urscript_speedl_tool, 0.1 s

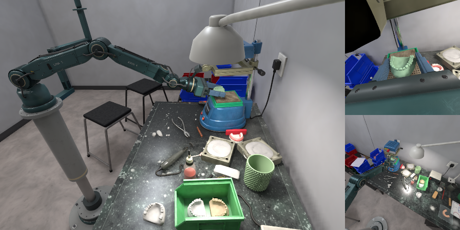R 190 365 739, 96 29 1, 1 0 -100, 66. Camera 1297, -4 54 84, 100 7 0

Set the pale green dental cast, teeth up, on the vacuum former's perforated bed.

speedl(in_tool([-0.002, -0.001, 0.090, 0.00, 0.00, 0.00]), a=5)
rq_move(125)
